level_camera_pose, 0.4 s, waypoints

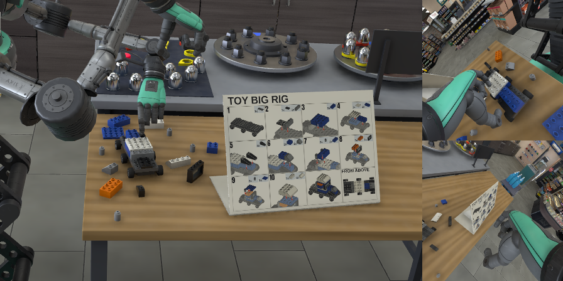R -19 552 1466, 0 100 0, 91 0 40, 36, tips 15 12 112, 15 82 114, 6 43 74, -10 40 66, -21 39 59. L -116 886 1773, -3 100 -6, 1 6 100, 39, tips 15 -10 115, 15 -84 117, 6 -43 74, -10 -40 66, -21 -39 59. Base. Camera 969, 4 46 89, 100 -8 0
R495638616500600500591500540036t500500500i500500500m500500500r500500500l500500500 L471722693497600494501506600039t500500500i500500500m500500500r500500500l500500500 B500500500

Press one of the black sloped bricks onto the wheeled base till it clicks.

R495638616500600500591500540037i500501500 L471720692500600494487506599039
